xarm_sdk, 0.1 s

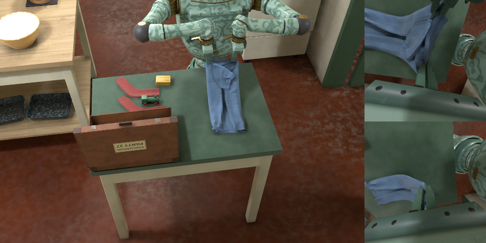R 377 -62 183, 0 10 -100, -100 1 0, 7. L 375 65 183, -1 -10 -99, -100 0 1, 3. Base. Camera 1894 -287 1542, -64 4 -77, 8 100 -2
right.set_servo_cartesian([376.7, -61.8, 182.5, 179.9, 5.6, -90.5])
right.set_gripper_position(51)
left.set_servo_cartesian([374.7, 64.6, 183.0, 179.7, -6.0, -90.2])
left.set_gripper_position(23)
base.move(0.0, 0.0, 0.0)

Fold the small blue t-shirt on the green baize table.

right.set_servo_cartesian([377.3, -61.8, 202.1, 179.8, 5.5, -90.5])
right.set_gripper_position(59)
left.set_servo_cartesian([375.9, 65.5, 202.5, 179.6, -5.9, -90.2])
left.set_gripper_position(11)
base.move(0.1, 0.0, 0.0)
